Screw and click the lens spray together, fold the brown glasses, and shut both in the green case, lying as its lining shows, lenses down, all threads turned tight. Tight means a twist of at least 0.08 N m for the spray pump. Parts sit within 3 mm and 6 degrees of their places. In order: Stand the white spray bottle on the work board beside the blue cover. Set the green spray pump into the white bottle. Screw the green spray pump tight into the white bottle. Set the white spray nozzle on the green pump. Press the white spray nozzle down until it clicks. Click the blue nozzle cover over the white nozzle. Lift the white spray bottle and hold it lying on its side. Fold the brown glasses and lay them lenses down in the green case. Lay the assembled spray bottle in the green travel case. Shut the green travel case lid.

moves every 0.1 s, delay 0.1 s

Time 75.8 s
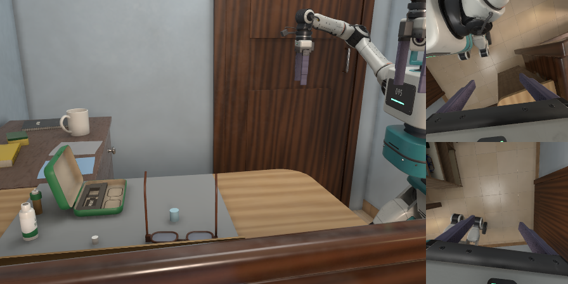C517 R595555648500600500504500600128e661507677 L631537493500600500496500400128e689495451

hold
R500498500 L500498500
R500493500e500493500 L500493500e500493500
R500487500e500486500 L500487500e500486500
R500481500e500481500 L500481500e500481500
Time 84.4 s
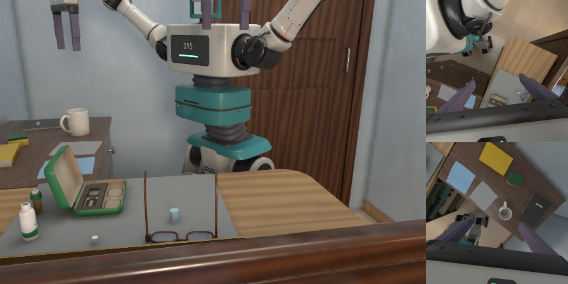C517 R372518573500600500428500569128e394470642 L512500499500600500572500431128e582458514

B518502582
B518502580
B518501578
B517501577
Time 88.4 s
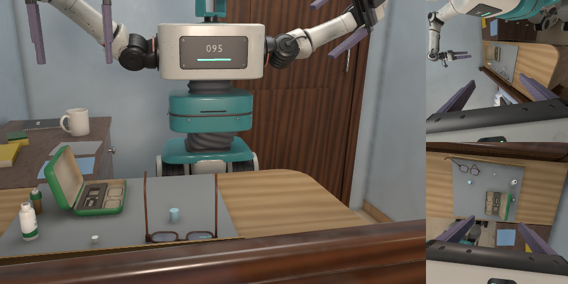C517 R427518450500600500401500487128e387470510 L568502483418544463535589529128e630494579

L495496457503489535500e515544482
L494499454506489535500e512543478
L491503452509490534500e509539473
L488510451513490532500e505537469
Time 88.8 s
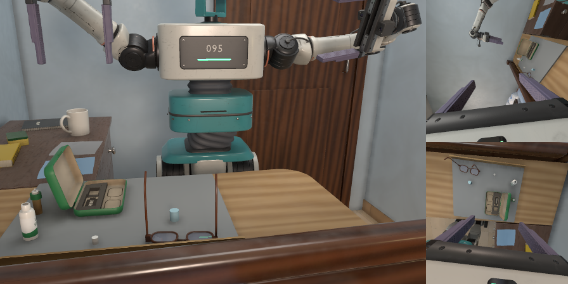C517 R427518450500600500401500487128e387470510 L565501463413502451480590539128e635513569

L483518451517491529500e502535466
L476526453519493526500e499531465
L468533457521495522500e496526463
L461540462523496518500e493523462
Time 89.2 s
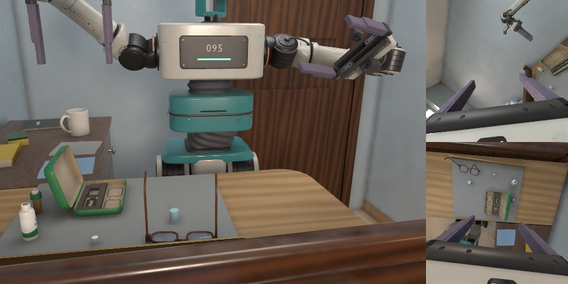C517 R427518450500600500401500487128e387470510 L554512442422483440444560557128e634528552

L456545470524497514500e490519462
L452549478524499509500e488515463
L450550486523500505500e487511465
L451550493521500502500e487507468
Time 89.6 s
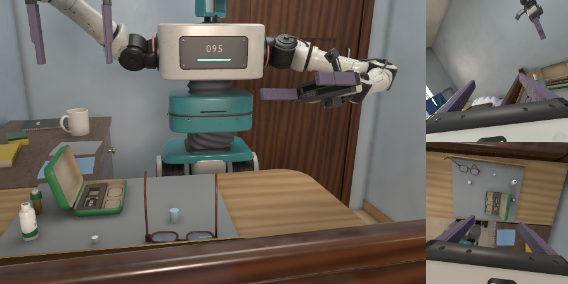C517 R427518450500600500401500487128e387470510 L532533431425494435435526572128e629536535

L455548500520501500500
L459546505518501498500
L464541508515501496500
L470536510513502496500
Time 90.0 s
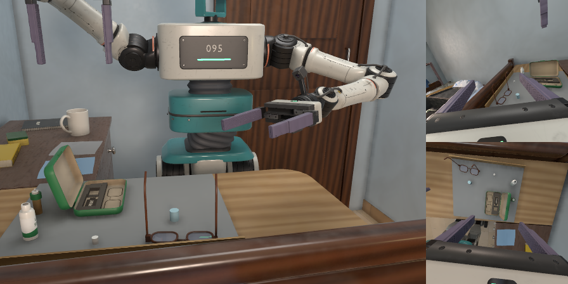C517 R427518450500600500401500487128e387470510 L514553433424513436437507577128e623538523

L477530510511502496500
L483523509508501496500
L489516507505501497500
L494509504503501498500
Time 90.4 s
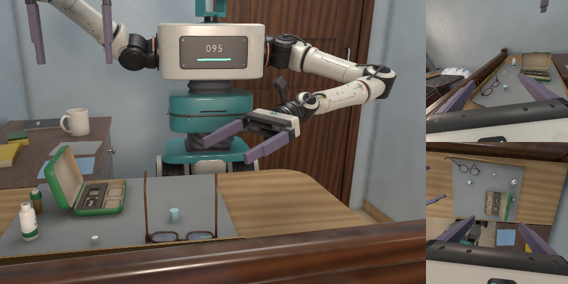C517 R427518450500600500401500487128e387470510 L505564437424525440439500579128e620537517

L498503501
hold
hold
hold
R499506496500503500500e499505495 L494505502
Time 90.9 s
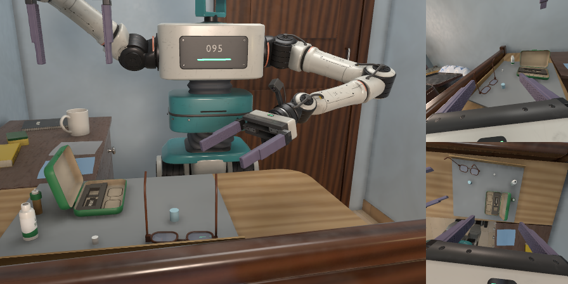C517 R427518450500600500401500487128e387470510 L505565437424526441439500579128e619536516

R497513490500508500500e497512490 L486510504
R494523480500515500500e496518484 L474518507
R491532473500520500460 L465525509500499500460e475544495
R490538470500523500460 L461528510500499500460e470548497
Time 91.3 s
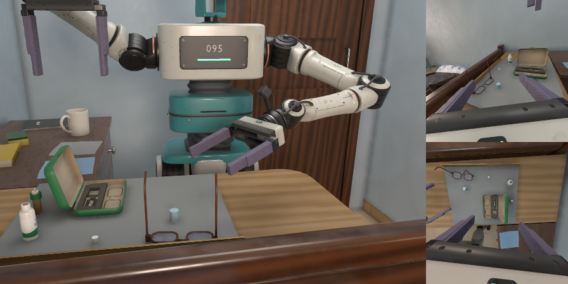C517 R425528442500600500400500508128e386476504 L494572440424526441439500579128e612549514

R490539468499525500460e503515482 L463528511500500500460
R490540467499526500500e503520479 L473526509
R489541467499525500460e504523478 L484523505
R490540467499525500460e507521479 L493516502500500500460
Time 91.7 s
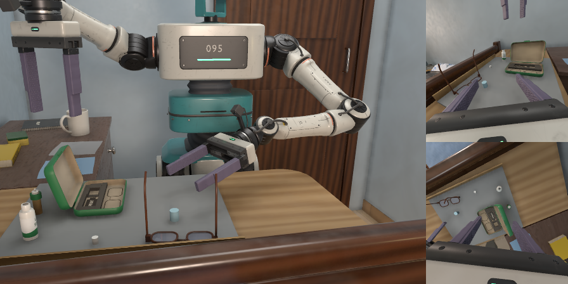C517 R420546427500600501411500545071e389485495 L482584443424526441438500579088e602563515

R490539467499525500477 L498508501500500501468
R490539467499525500500e513522477 L500504500
R490540467499525500500
R491538470499523500500
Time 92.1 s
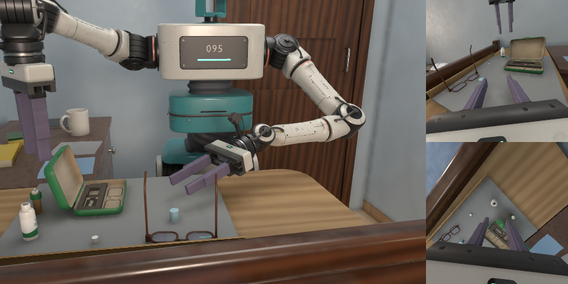C517 R416564413500600501435500576048e395494485 L481586444424525440438500579056e600565516

R492533474499520501500
R495526482499513500500
R498519490499507500500
R499510496
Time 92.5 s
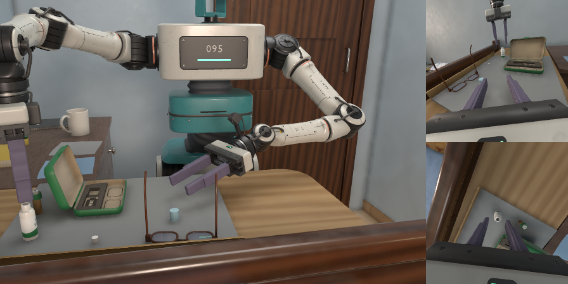C517 R413576405500600501453499588048e401501478 L481586444424526440438500579056e601565516

R500505499
hold
hold
hold
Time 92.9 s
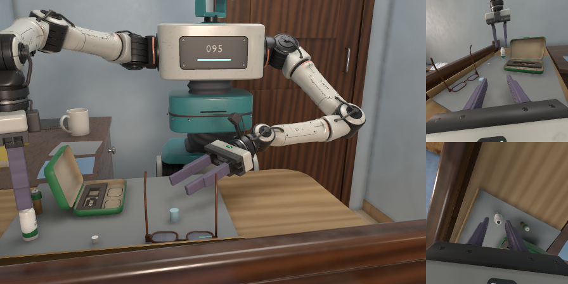C517 R413577405500600500453500588048e401502478 L481586444424526441438500579056e601565516

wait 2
R500502501
R500505502
R499510503
R498515503
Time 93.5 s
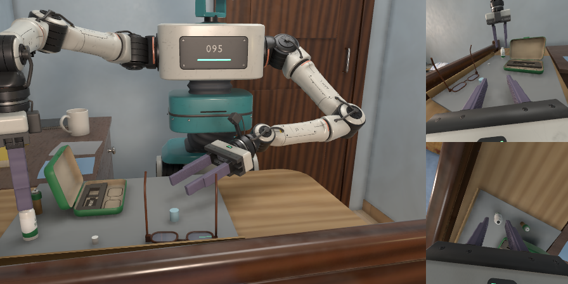C517 R413579405500600500453500588048e400502479 L481586444424526441438500579056e601565516

R499518502
R500518501
R500513499
R500508500
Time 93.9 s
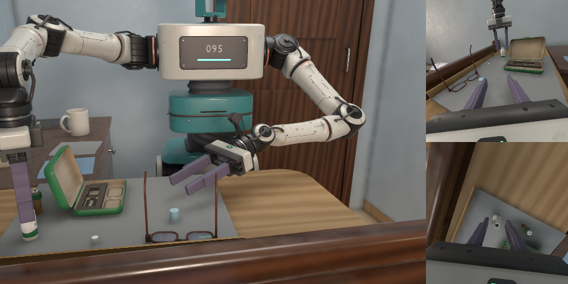C517 R413586406500600500453500588048e399506478 L481586444424526441438500579056e601565516

hold
R500501500
hold
R500500500500500500474
hold
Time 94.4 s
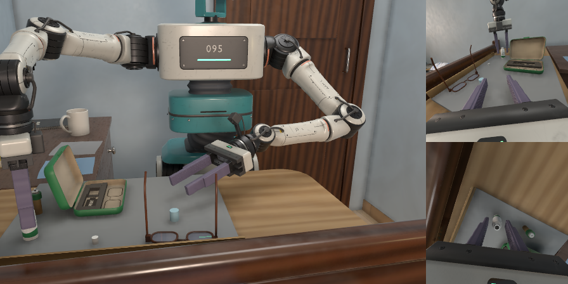C517 R413588406500600500453500588048e399506478 L481586444424526441438500579056e601565516

hold
hold
hold
hold
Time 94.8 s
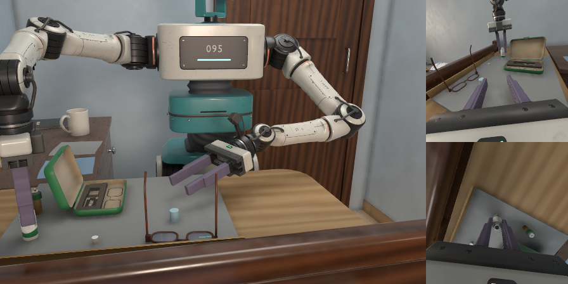C517 R413588406500600500453500588026e399506478 L481586444424526441438500579056e601565516

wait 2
R501494500500499500500
R504487502500497500500
R514481507500489500500
R525478514500480500500
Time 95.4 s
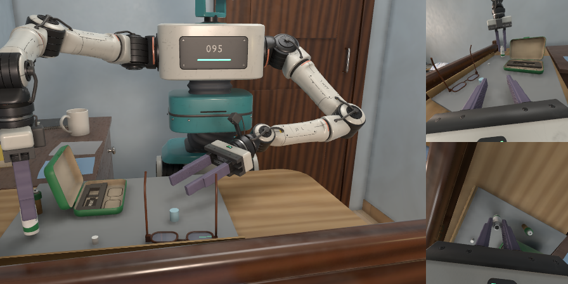C517 R416583407500600500446500584026e398503479 L481586444424526441438500579056e601565516

R537479519500472500500e496483507
R545484523501466500500e500485505
R549491526501462500500e503490501
R550496526501462499500e505493499
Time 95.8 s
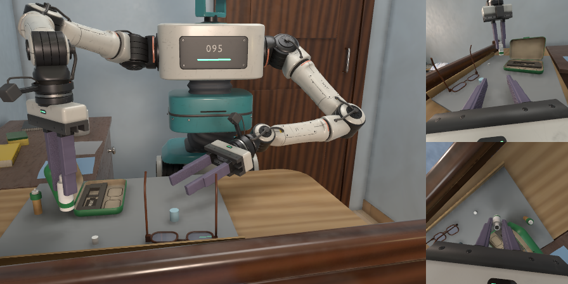C517 R434575417499600499412500548026e398497482 L481586444424526441438500579056e601565516

R550500526501463499500
R551503526501463499500
R550509526501462500500
R547513524500463500500
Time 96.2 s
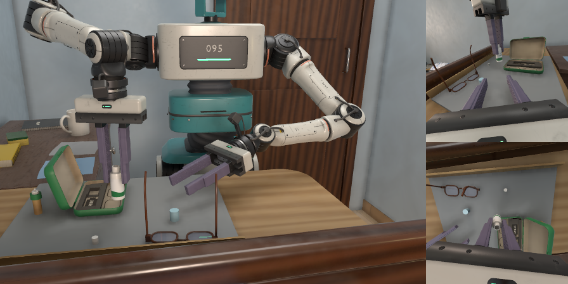C517 R457577429499600500400499491026e403496479 L481586444424526441438500579056e600565516

R540516521500468499500e518503490
R532517517501475499500
R519517511501485499500
R508515504500494499500
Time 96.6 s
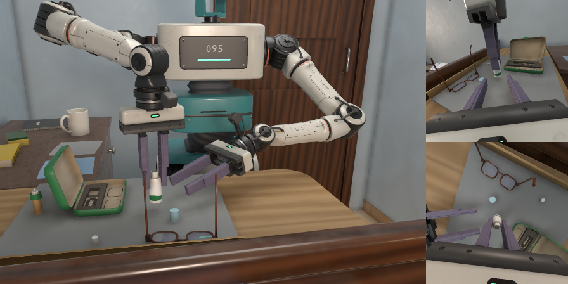C517 R471584436500600501411500454026e410498475 L481586444424526440438500579056e601565516

R502511501
R500507500500500500522
hold
hold
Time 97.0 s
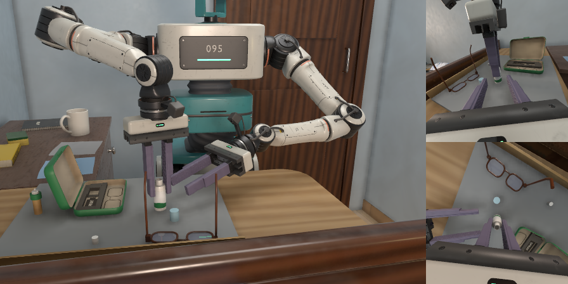C517 R471588436500600501412500453026e410500474 L481586444424526441438500579056e601565516

hold
hold
hold
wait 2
R500494500
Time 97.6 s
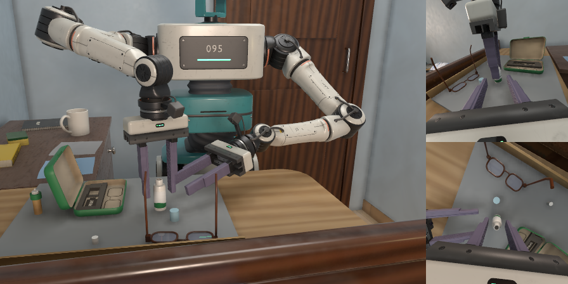C517 R471588436500600501412500453048e410500474 L481586444424526441438500579056e601565516

R499487500500501500500
R496475499500503500500
R492465499500507500500
R485459498500514499500e488481512
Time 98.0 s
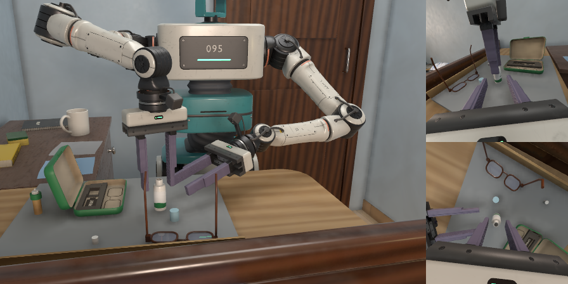C517 R470579436500600500410500456048e408496477 L481586444424526441438500579056e601565516

R478457498501520499496e484481515
R473455497502524499500e483483516
R472455496502525499500e484485516
R470459496502526499500e485487516
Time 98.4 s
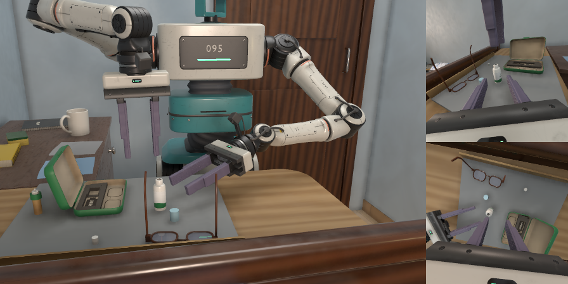C517 R460560435503600501401503487044e400488484 L481586444424526441438500579056e601565516

R467465496502526499500
R460476496502525499500
R454487495503525499500
R451496494503526500500
